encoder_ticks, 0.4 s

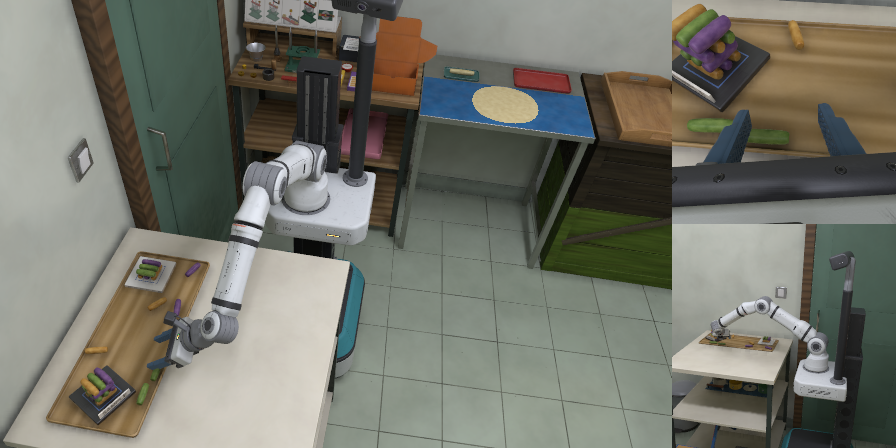R joints 6 55 70 -62 62 -71, 744 -251 896, 6 -79 -62, -99 -13 7, 65. Torso joints 450. Base. Camera 1472 268 2180, -70 -8 -71, -16 99 5
2121,2678,2843,1348,2750,1239,65,450,0,0,2048

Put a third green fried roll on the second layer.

2104,2760,2719,1365,2820,1296,65,450,0,0,2048
